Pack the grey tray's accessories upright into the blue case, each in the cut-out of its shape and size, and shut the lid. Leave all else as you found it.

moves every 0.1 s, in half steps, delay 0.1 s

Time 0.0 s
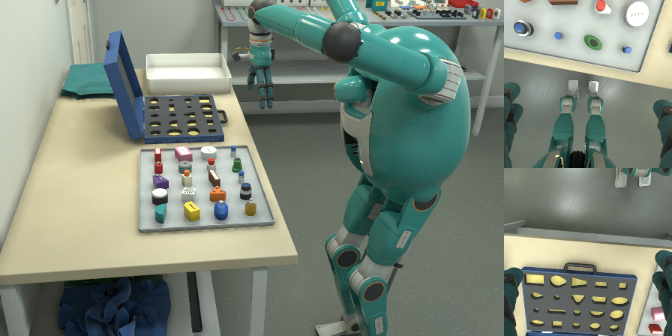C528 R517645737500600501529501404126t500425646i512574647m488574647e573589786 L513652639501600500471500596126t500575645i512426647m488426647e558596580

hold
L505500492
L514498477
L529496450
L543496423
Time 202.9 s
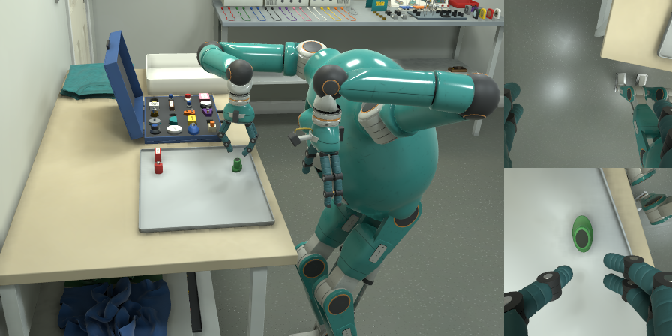C528 R499692630499600502598501479030t500476646i512523647m488523647e476643699 L545661526500600500471500596126t500575645i512426647m488426647e620606525

hold
R502500498
R500500500
hold
B500498500
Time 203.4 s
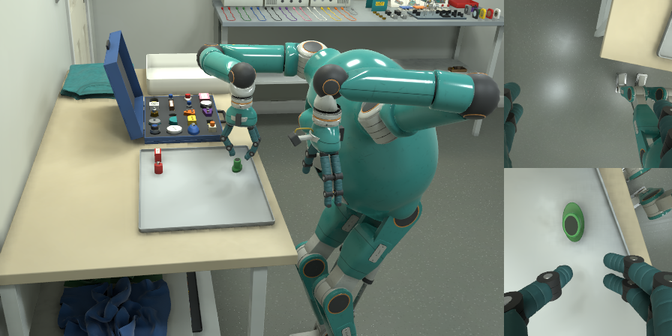C528 R501692627499600501598501479030t500476646i512523647m488523647e476644696 L545661526500600500471500596126t500575645i512426647m488426647e620606525

B499491500
B499483501
B498477501
B498476501
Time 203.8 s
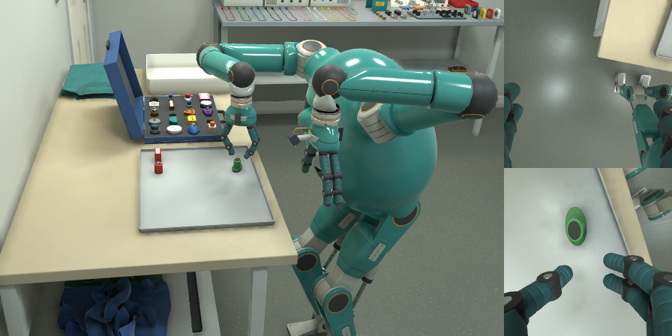C528 R500692630499600501598501479030t500476646i512523647m488523647e475644699 L545661529500600500471500596126t500575645i512426647m488426647e619606528

B498480500
B499489500
hold
hold
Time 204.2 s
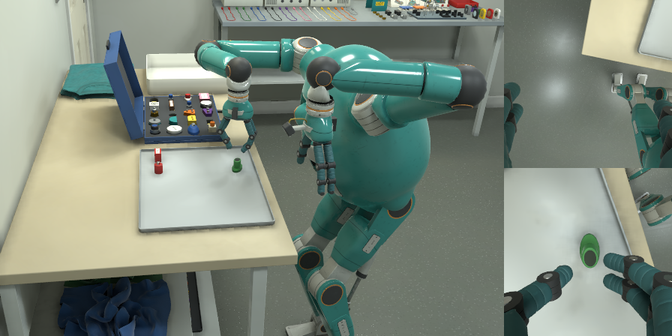C528 R498692639499600501598501479030t500476646i512523647m488523647e473644708 L543660538500600500471500596126t500575645i512426647m488426647e618606536

hold
hold
hold
hold
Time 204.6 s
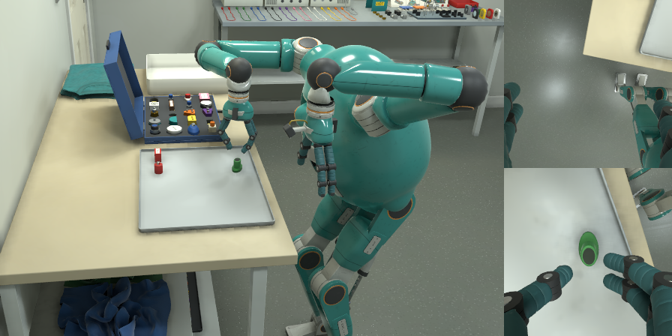C528 R498692638499600501598501479030t500476646i512523647m488523647e473644707 L543661537500600500471500596126t500575645i512426647m488426647e618606536

hold
R500506500
R500516500
R502530500
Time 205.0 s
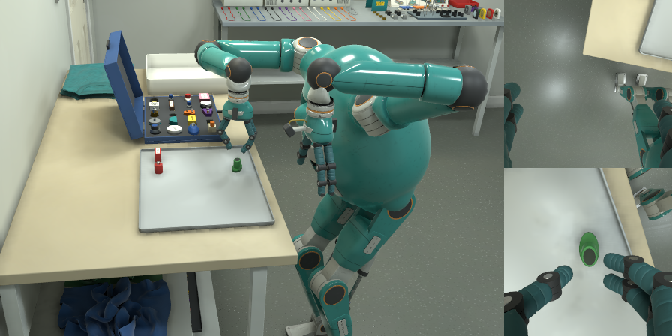C528 R498693638499600501598501479030t500476646i512523647m488523647e473645707 L543661537500600500471500596126t500575645i512426647m488426647e618606536

R502538500
R500540500
R500536500
R500528500
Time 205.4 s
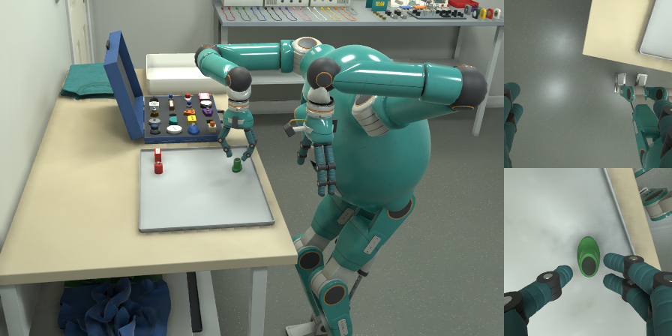C528 R498700638499600501598501479030t500476646i512523647m488523647e473648708 L543661537500600500471500596126t500575645i512426647m488426647e618606536

R500518500
hold
hold
hold
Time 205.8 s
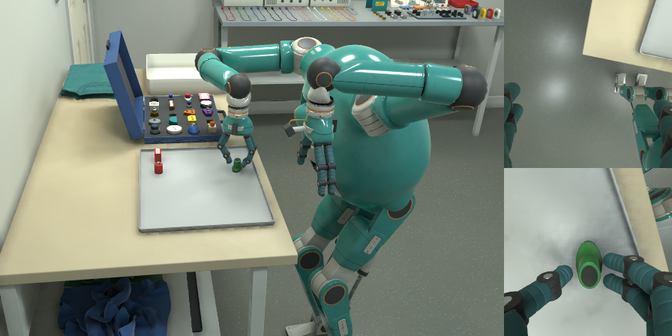C528 R498704638499600501598501479030t500476646i512523647m488523647e473651708 L543661537500600500471500596126t500575645i512426647m488426647e618606536

Rt500506500i500495500m500495500
hold
Rt500506500i500495500m500495500
Rt500506500i500494500m500495500
Rt500506500i500495500m500495500
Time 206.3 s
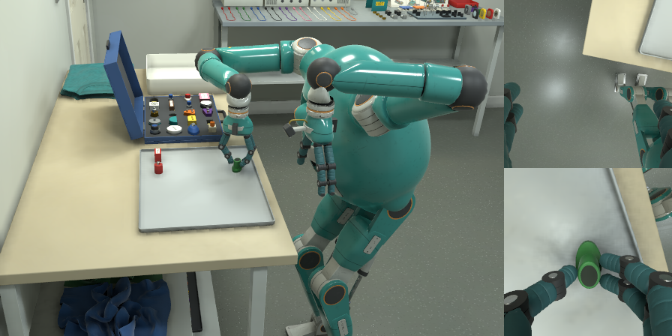C528 R498704638499600501598501479019t500482646i512518647m488518647e473651708 L543661537500600500471500596126t500575645i512426647m488426647e618606536

Rt500501500i500494500m500495500
Rt500504498i500497499m500498499
Rt500507497i500495498m500496498
Rt500511495i500494497m500494497
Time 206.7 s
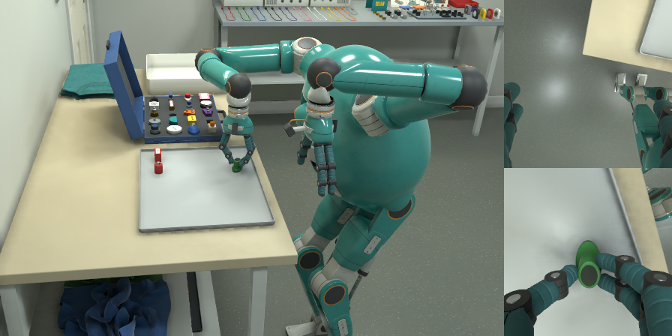C528 R498704638499600501598501479016t500483646i512516647m488516647e473651708 L543661537500600500471500596126t500575645i512426647m488426647e618606536

Rt500510496
Rt500510496i500493497m500493497
hold
Rm500493498
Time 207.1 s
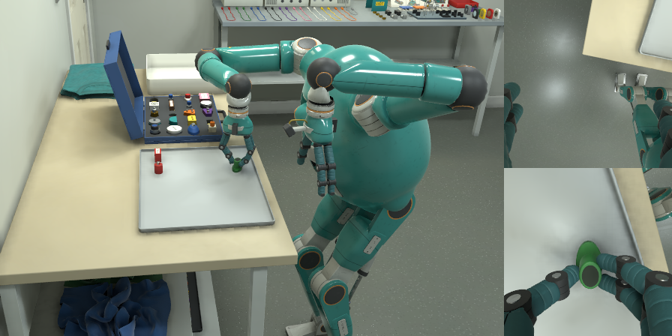C528 R498704638499600501598501479014t500484645i512516647m488516646e473651708 L543661537500600500471500596126t500575645i512426647m488426647e618606536

hold
hold
R500484500
R498466504
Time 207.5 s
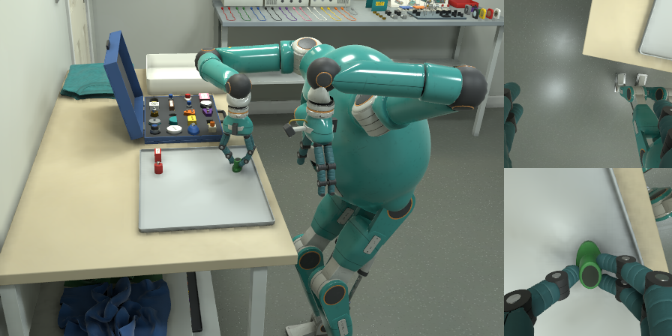C528 R498703638499600501598501479014t500484645i512516647m488516647e473650708 L543661537500600500471500596126t500575645i512426647m488426647e618606536

R487444519
R473432540500498500500
R456436567500496500500
R442452590500494500500
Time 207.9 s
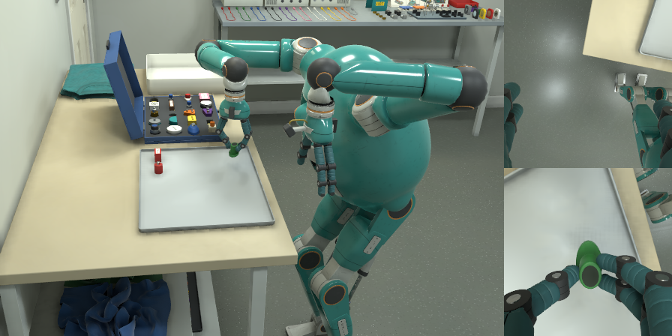C528 R494692644499600501598501480014t500484645i512516647m488516647e473645712 L543661537500600500471500596126t500575645i512426647m488426647e618606536

R435470603500492500500
R431484605502490500500
R431494607502488498500
R431498605502488498500
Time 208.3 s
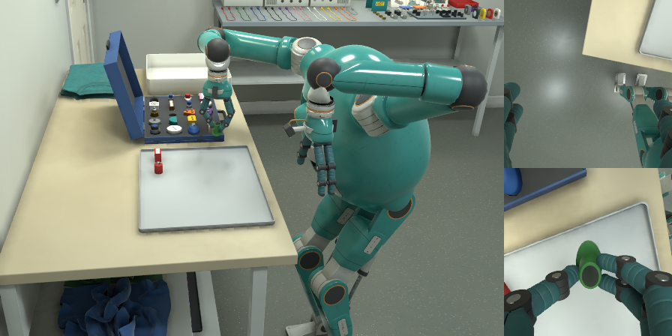C528 R478686669500600501599500487014t500484645i512516647m488516647e478640742 L543661537500600500471500596126t500575645i512426647m488426647e618606536

R431500605502490500500
R431500605500490500500e550482585
R431500607500490500500
R431500607502490500500
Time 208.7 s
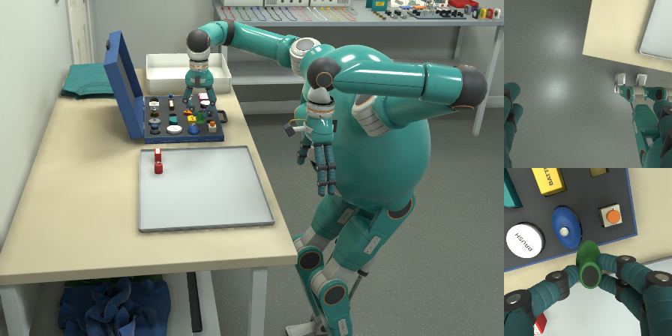C528 R464686692501600501600499495014t500484645i512516647m488516647e489637761 L543660537500600500471500596126t500575645i512426647m488426647e618606536

R431500605502488500500
R431500605500488502500
R433500605500490502500
R431500607502490500500
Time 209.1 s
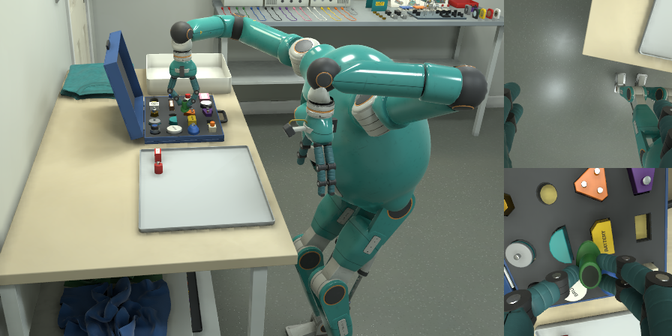C528 R451686712502600501600498502014t500484645i512516647m488516647e495636768 L543661537500600500471500596126t500575645i512426647m488426647e618606536

R431500605502488500500
R431500605502488500500
R431500607500490500500
R433504607500490500500
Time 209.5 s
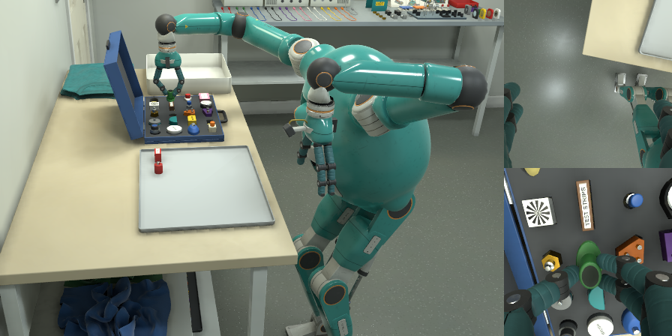C528 R434686737503600501599496511014t500484645i512516647m488516647e498636771 L543661537500600500471500596126t500575645i512426647m488426647e618606536

R433512603502490502500
R436520596502492502500
R447532578502494502500
R460540559
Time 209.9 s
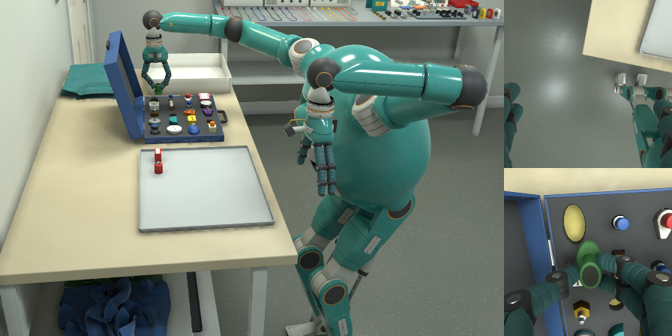C528 R421690758504600501599496516014t500484645i512516647m488516647e493639766 L543661537500600500471500596126t500575645i512426647m488426647e618606536

R476540532
R489532513
R496518502
hold
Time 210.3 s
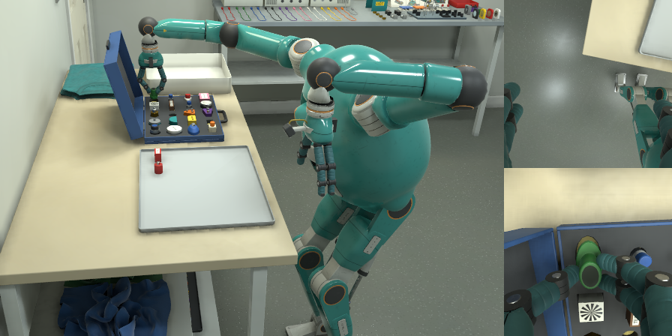C528 R418696763503600502599496517014t500484645i512516647m488516647e491642764 L543661537500600500471500596126t500575645i512426647m488426647e618606536

R500502498
hold
hold
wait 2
R500504500500500498500
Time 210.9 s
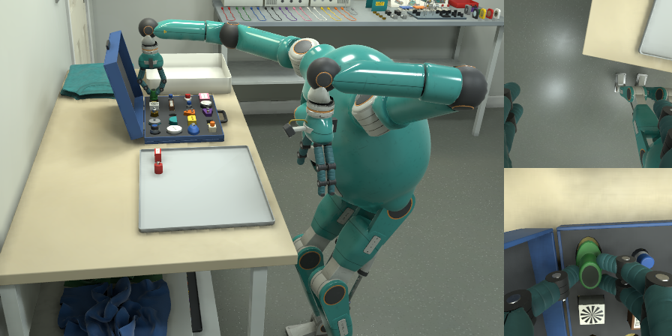C528 R418697762503600502599497517014t500484645i512516647m488516647e491642764 L543661537500600500471500596126t500575645i512426647m488426647e618606536

R500508500
R500510498
R500510500498500498500
R500510500
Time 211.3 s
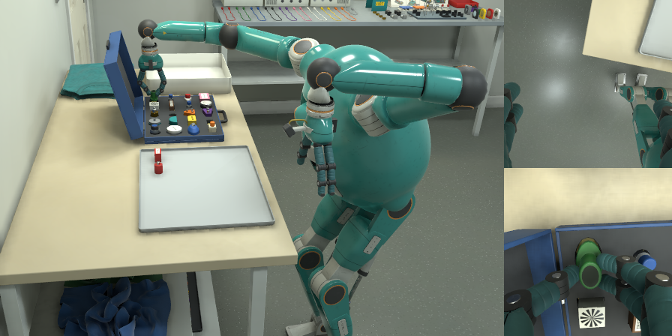C528 R418698762504600502598495517014t500484645i512516647m488516647e490643763 L543661537500600500471500596126t500575645i512426647m488426647e618606536

R500510500500500500500
R500510500
R500510502
R500510500
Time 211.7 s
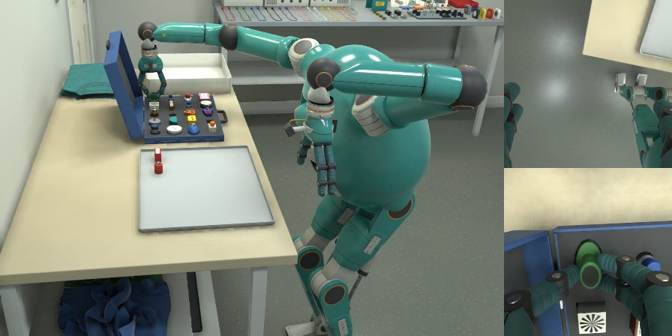C528 R418701762504600502598495517014t500484645i512516647m488516647e490644763 L543661537500600500471500596126t500575645i512426647m488426647e618606536

R500510500
R500510500
R500508500
hold
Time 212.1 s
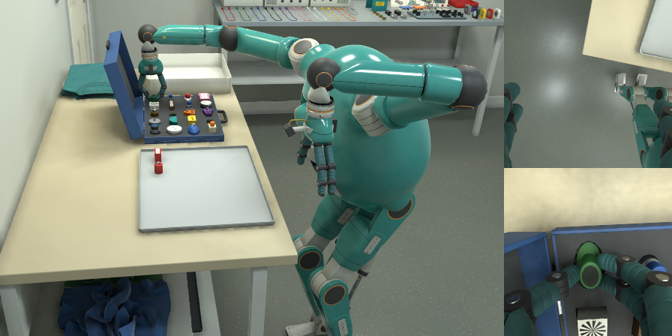C528 R418703762504600502598495517014t500484645i512516647m488516647e490645764 L543661537500600500471500596126t500575645i512426647m488426647e618606536

hold
Rt500506498i500494498m500494498
Rt500502499i500498499m500498499
Rt500499500i500501500m500501500
Rt500498500i500502500m500502500
Rt500497500i500503500m500503500
Rt500496500i500504500m500504500
Rt500492500i500506500m500506500
Rt500492500i500504500m500504500
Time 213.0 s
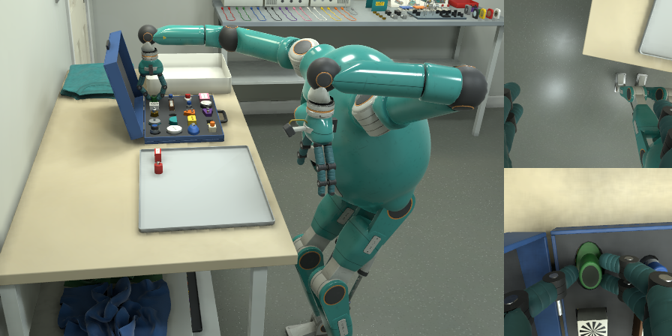C528 R418703762504600502598495517022t500481645i512520647m488520647e490645764 L543661537500600500471500596126t500575645i512426647m488426647e618606536

Rt500492500
hold
R500498500
R500484498
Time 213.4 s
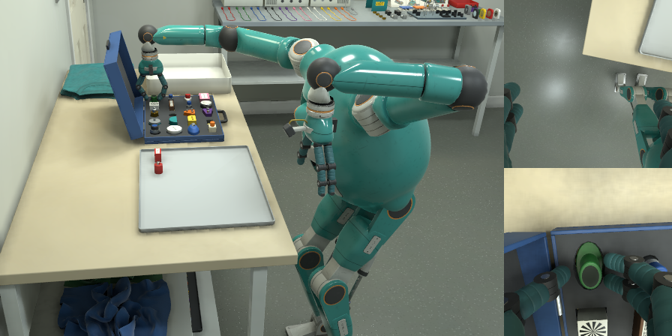C528 R418703762504600502598495517033t500473645i512523647m488523647e490645764 L543661537500600500471500596126t500575645i512426647m488426647e618606536

R499468492t500500501
R506454468t500503501e502474502
R512450435t500503500e504472504
R516462405
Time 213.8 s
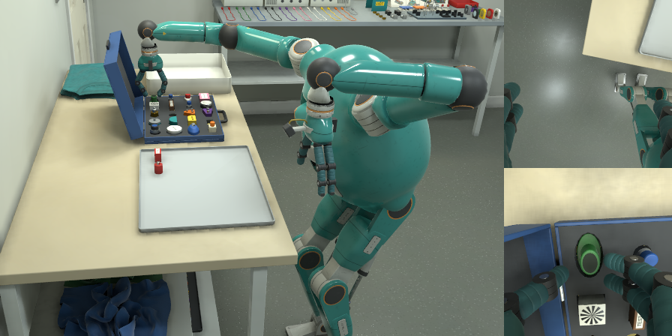C528 R418697759504600501598496517033t500473646i512523647m488523647e491642764 L543660537500600500471500596126t500575645i512426647m488426647e618606536

R520482384
R520492376t500501500
R522498374498502502500
R522500374
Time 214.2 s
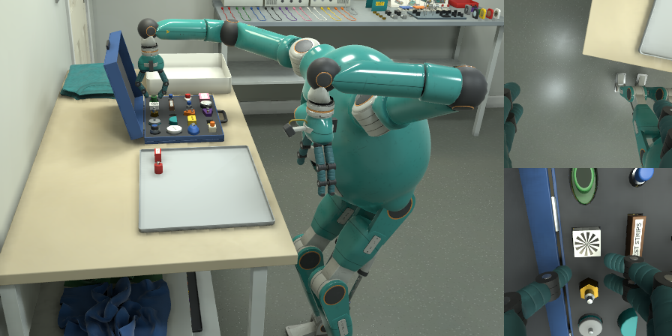C528 R423691733503600502599496517031t500475645i512523647m488523647e489641761 L543661537500600500471500596126t500575645i512426647m488426647e618606536

R522500374
R522502374
R522502374500500500500
R522502374500502502500
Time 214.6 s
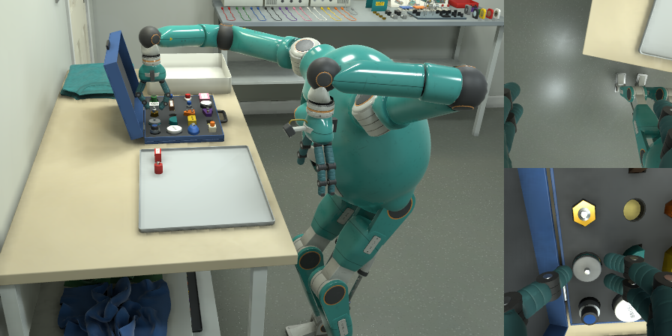C528 R428692706502600502599498516030t500476645i512523647m488523647e482643751 L543661537500600500471500596126t500575645i512426647m488426647e618606536

R522500374
R522500376
R522500376
R520500376498500502500
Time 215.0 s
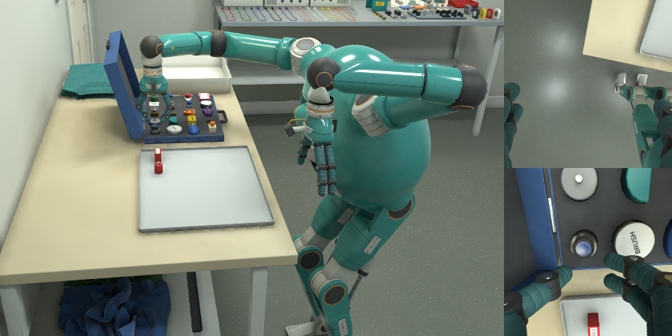C528 R432692683501600502599499515030t500476645i512523647m488523647e477645739 L543661537500600500471500596126t500575645i512426647m488426647e618606536

R520500382
R517502397
R515506419
R508514447
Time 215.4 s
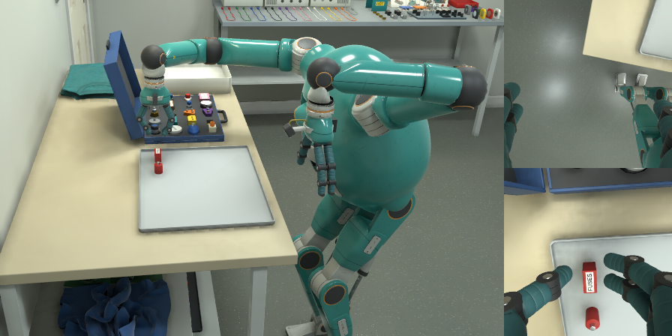C528 R436692655500600502599500515030t500476645i512523647m488523647e473646717 L543661537500600500471500596126t500575645i512426647m488426647e618606536

R504518472
R501514488
hold
hold
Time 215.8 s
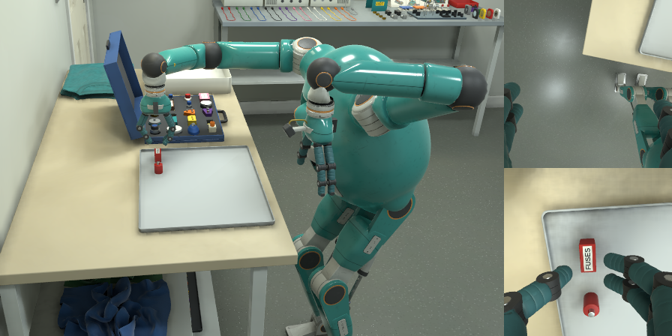C528 R437695650500600502599500515030t500476645i512523647m488523647e473647714 L543661537500600500471500596126t500575645i512426647m488426647e618606536

hold
R500508502
R500520502
R500534502
R500540500500502500500
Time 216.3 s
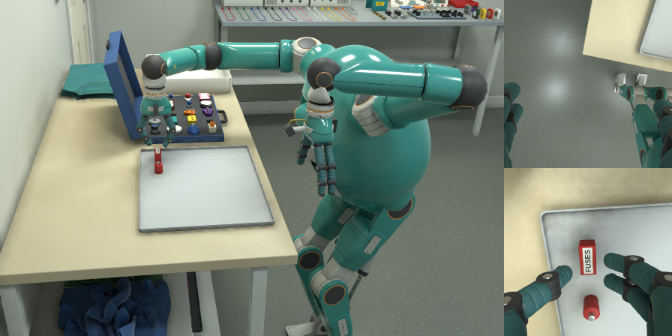C528 R437698650500600502599500515030t500476645i512523647m488523647e473649715 L543661537500600500471500596126t500575645i512426647m488426647e618606536

R500534500
R500522500
R500510500
hold
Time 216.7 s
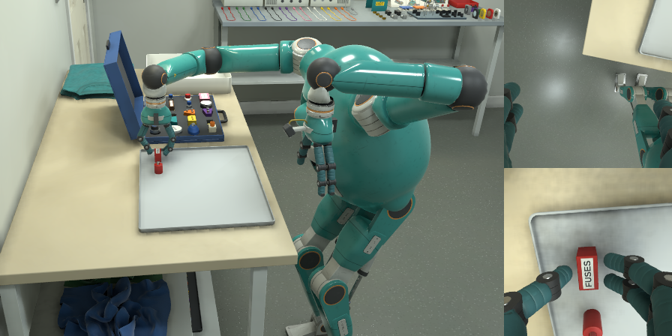C528 R437704650500600502599500514030t500476645i512523647m488523647e473652715 L543661537500600500471500596126t500575645i512426647m488426647e618606536

hold
hold
R500500500t500505500i500495500m500495500
hold
Rt500505500i500495500m500495500
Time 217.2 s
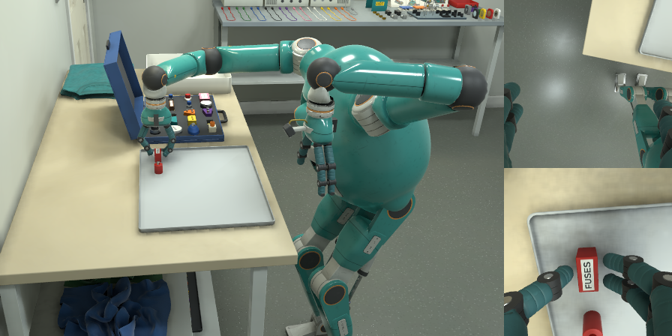C528 R437704650500600502599500514024t500479645i512520647m488520647e473652715 L543661537500600500471500596126t500575645i512426647m488426647e618606536

Rt500505500i500494500m500494500
Rt500505500i500495500m500495500
Rt500505500i500494500m500494500
Rt500502499i500498499m500498499
Rt500505498i500496498m500496498
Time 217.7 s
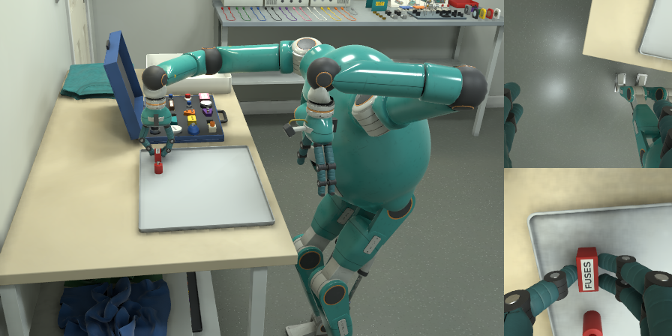C528 R437704650500600502599500514017t500482646i512516647m488516647e473652715 L543661537500600500471500596126t500575645i512426647m488426647e618606536

Rt500509496i500494497m500494497
Rm500493497
Rt500510497i500493498
Rt500509497m500493498
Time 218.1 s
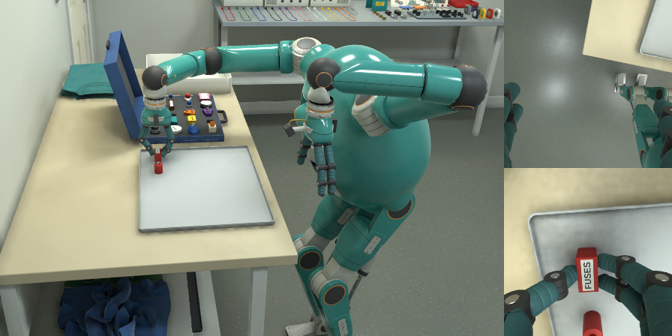C528 R437704650500600502599500514016t500483645i512516647m488516647e473652715 L543661537500600500471500596126t500575645i512426647m488426647e618606536

hold
hold
R500486500
R502468504
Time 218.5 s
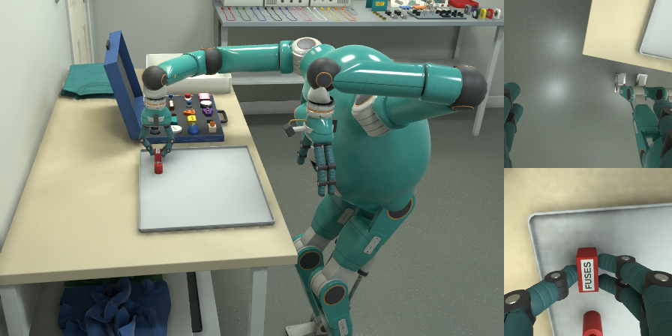C528 R437704650500600502599500514015t500483646i512516647m488516647e473651715 L543661537500600500471500596126t500575645i512426647m488426647e618606536

R509446517
R521434537
R536438564500498500500
R550452587e514472595
